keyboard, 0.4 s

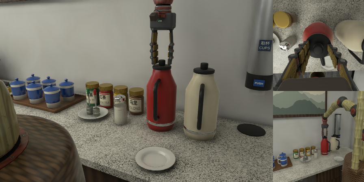R 102 162 898, 0 100 -1, 88 -1 -47, 50. Camera 462, -1 31 95, 100 2 0

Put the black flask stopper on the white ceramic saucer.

> x49
